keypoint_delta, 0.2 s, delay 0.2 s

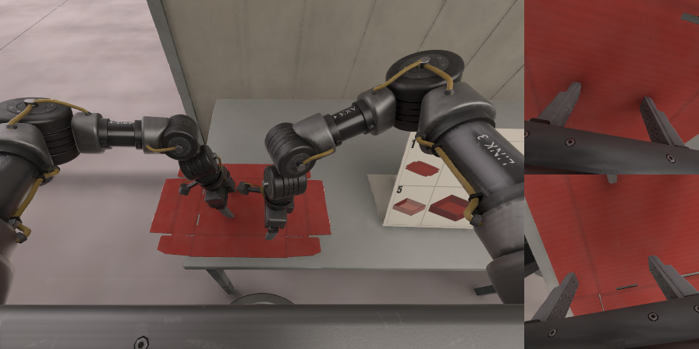R 20 596 265, -13 99 3, 0 -3 100, 94. L -99 630 337, 27 96 0, 1 0 100, 80. Base. Head 0 55. Camera 1447, 0 82 57, 100 0 0

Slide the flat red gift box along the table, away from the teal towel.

R497493532471493501472498489 L450506500499500504498500495 B500500500
